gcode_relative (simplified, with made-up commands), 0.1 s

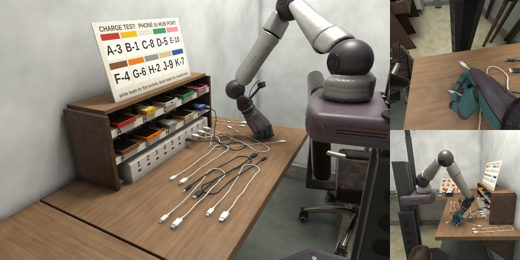R 321 -206 3, -8 -55 -83, -77 56 -30, 0, tips 17 35 105, 19 56 107, 7 43 70, -10 40 62, -21 40 56. Base. Camera 111 922 479, 40 -84 -37, -91 -41 -5

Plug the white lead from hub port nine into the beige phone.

G91 G1 X0.5 Y0.3 Z-1.3 A2.1 B2.7 C0.1 S0.0
